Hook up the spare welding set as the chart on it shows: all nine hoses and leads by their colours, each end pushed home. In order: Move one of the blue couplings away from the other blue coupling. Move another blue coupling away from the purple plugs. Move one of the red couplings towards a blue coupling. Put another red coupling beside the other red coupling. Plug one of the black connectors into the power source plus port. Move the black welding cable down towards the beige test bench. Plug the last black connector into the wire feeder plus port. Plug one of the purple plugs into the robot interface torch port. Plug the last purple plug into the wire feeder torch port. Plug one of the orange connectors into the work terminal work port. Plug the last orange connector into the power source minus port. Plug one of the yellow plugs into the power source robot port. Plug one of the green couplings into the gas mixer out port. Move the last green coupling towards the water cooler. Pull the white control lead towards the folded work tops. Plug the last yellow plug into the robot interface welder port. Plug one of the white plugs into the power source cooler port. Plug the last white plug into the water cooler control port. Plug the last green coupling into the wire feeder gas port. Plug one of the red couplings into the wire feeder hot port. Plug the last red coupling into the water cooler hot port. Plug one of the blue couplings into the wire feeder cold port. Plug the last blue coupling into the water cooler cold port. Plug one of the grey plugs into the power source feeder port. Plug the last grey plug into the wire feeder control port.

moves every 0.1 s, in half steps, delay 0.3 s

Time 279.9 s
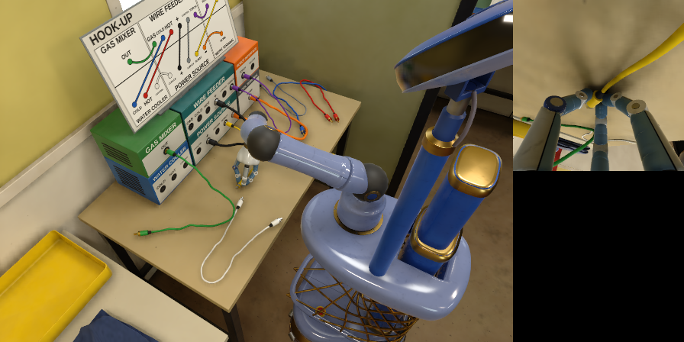C550 R481774469475590465581501442011t500482649i507510647m493509647e503675421

R500502498t500509496i500495500m498496500
R493486487t500507497i498494500
R483468474i497494500
R476460463i497494499
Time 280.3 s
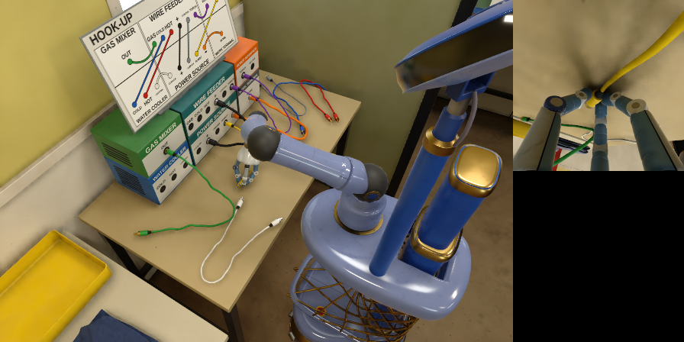C550 R481774469475590465581501442010t500481650i507508646m494508647e503675421

R472464461t500520491i487487490m513489491
R481476474t500531482i474479475m527481477
Rt500540473i465474461m536476463
Ri467475464m534476464
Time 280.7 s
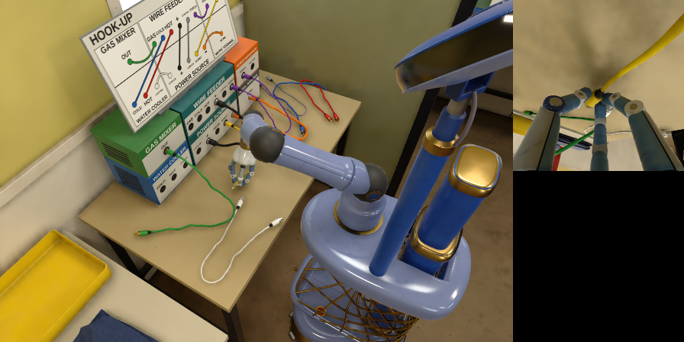C550 R477767463475590465581500442012t500480650i507509648m492508647e505671416

hold
Rt500537475i468474464
R500498500500500498500
R498490498500516498500
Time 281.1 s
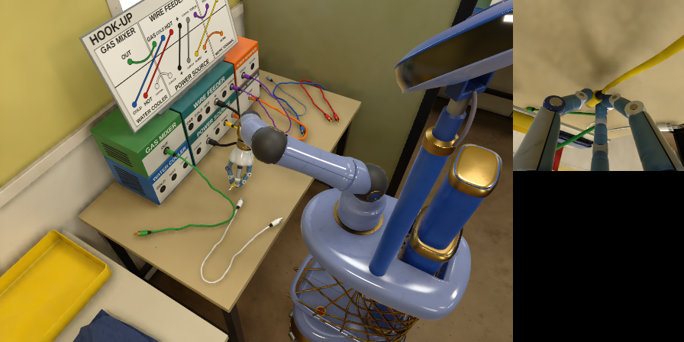C550 R475765460475590465581500442009t500482648i504509647m494508646e506668413

R496480498500538500500e513484471
R496470496500560502500e523472454
R493464493500576502500e534464439
R497464492500586502500e542466426
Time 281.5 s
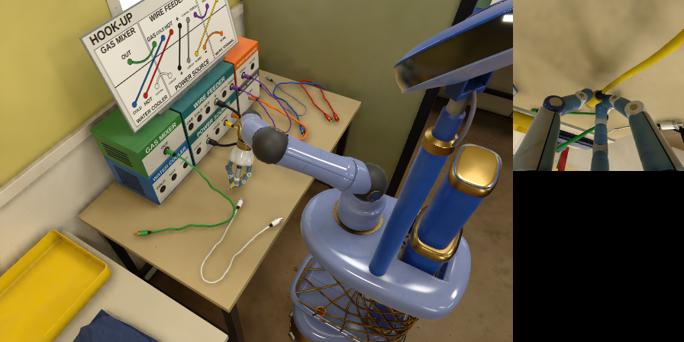C550 R475764460472590467575500434009t500482648i504509647m494508646e507668412

R503470492500588502500e543474418
R511482493500588500500i469473464e541486414
R517492494502588500500e540500410
R519494494502588500500e538512409
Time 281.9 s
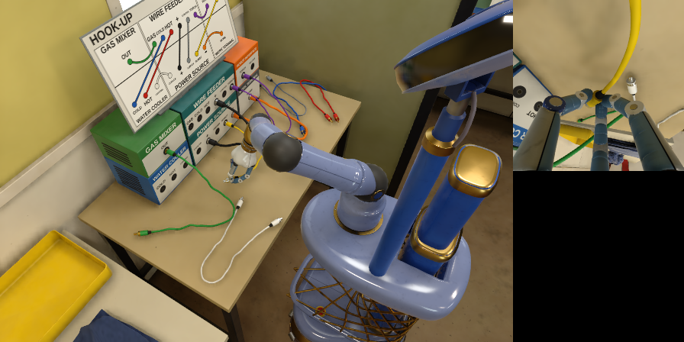C550 R473757460458590485534500406009t500482648i504509647m494508646e514661400

R521496494502588498500e535524411
R521496496502588498500e527540412
R519496496502588500500e517560415
R523496496502588500500e506578422
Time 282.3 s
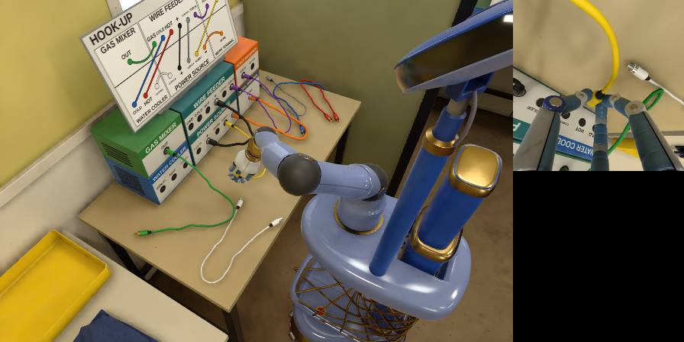C550 R477754459457589514469500405009t500482648i504509647m494508646e522660381

R528496499502588498500e497592433
R556494506502584498500i469472463e493588449
R585492511504580498500e498570464
R605490515504570498500e498550476
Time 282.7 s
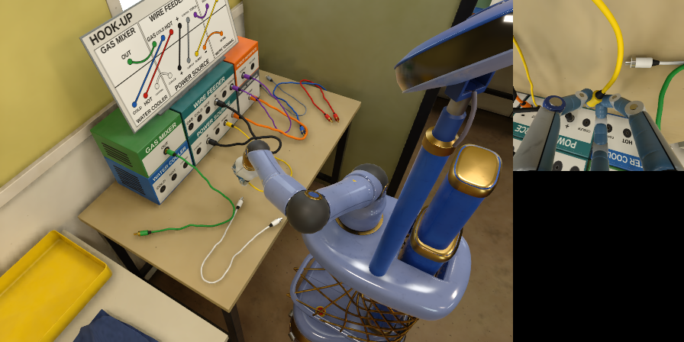C550 R482753459475589538417500445009t500482648i504509647m494508646e527672363

R609492515504560498500
R595494514502548498500
R573494512502536496500
R544496507500520496500
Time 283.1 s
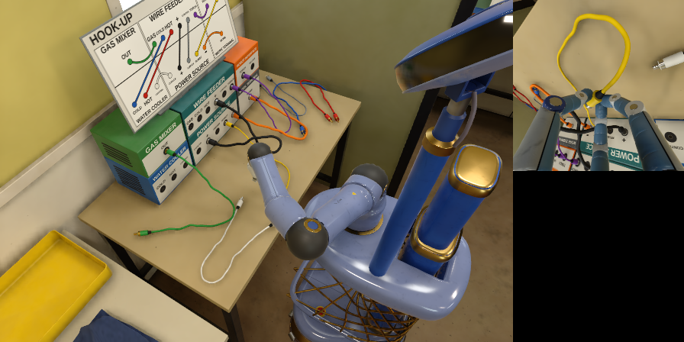C550 R502751461502588548400499506009t500482648i504509646m494508646e527686355

hold
R502502502500502498500
R500502502
Rt499537475i469471463
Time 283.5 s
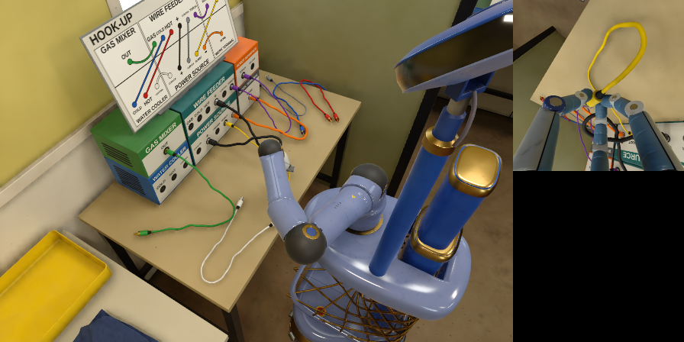C550 R515750463513587547404500527009t500482648i504509646m494508646e526690354

hold
B500495500
B500484500
B500472500
